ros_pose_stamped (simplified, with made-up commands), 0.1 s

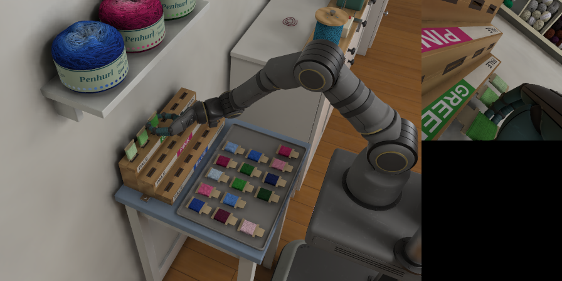R 653 75 139, 99 1 -17, -1 100 0, 31, tips 12 17 104, 18 60 105, 4 61 105. Base. Camera 184 726 922, 28 -61 -74, -91 -42 0
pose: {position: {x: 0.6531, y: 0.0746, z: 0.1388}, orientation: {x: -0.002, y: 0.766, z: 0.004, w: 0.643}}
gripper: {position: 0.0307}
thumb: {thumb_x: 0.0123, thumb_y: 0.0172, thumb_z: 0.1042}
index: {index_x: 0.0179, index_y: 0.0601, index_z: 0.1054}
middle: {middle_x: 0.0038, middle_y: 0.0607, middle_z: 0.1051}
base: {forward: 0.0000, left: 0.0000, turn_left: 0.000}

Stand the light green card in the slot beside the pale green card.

pose: {position: {x: 0.6520, y: 0.0742, z: 0.1334}, orientation: {x: -0.002, y: 0.766, z: 0.004, w: 0.643}}
gripper: {position: 0.0154}
thumb: {thumb_x: 0.0133, thumb_y: 0.0272, thumb_z: 0.1022}
index: {index_x: 0.0179, index_y: 0.0541, index_z: 0.1044}
middle: {middle_x: 0.0038, middle_y: 0.0576, middle_z: 0.1041}
base: {forward: 0.0000, left: -0.0001, turn_left: 0.000}
